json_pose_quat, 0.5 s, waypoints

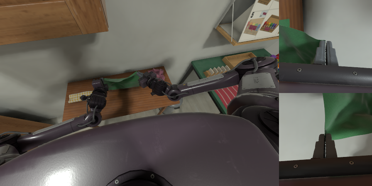R 514 -89 948, 84 41 -34, -44 90 0, 2. L 509 159 951, 92 2 -39, 39 1 92, 2. Base. Head -12 63. Camera 116 -13 1457, 44 -9 -89, -20 -98 0
{"right": {"position": [0.514, -0.089, 0.948], "rotation": [0.560, -0.184, 0.798, 0.130], "gripper": 0.002}, "left": {"position": [0.509, 0.159, 0.951], "rotation": [0.386, 0.584, 0.595, 0.395], "gripper": 0.002}, "base": [0.000, 0.000, 0.000], "head": [-0.201, 1.100]}

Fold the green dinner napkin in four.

{"right": {"position": [0.446, -0.090, 0.888], "rotation": [0.543, -0.188, 0.809, 0.125], "gripper": 0.004}, "left": {"position": [0.442, 0.157, 0.890], "rotation": [0.360, 0.601, 0.612, 0.366], "gripper": 0.003}}
